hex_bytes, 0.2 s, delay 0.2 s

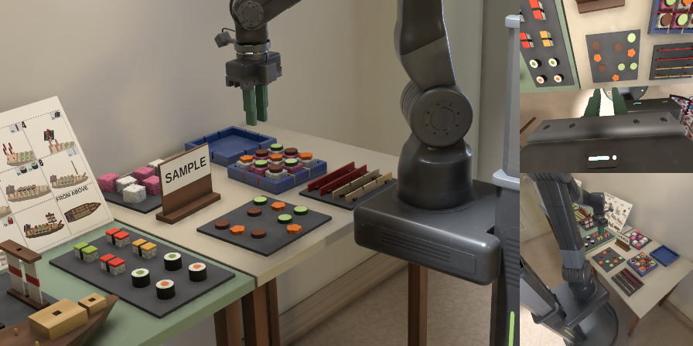R -40 542 1613, -1 100 -1, 67 1 74, 20. Base. Camera 800, -2 38 93, 100 6 0

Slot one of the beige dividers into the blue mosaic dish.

94B9B4832800800800D06800800800
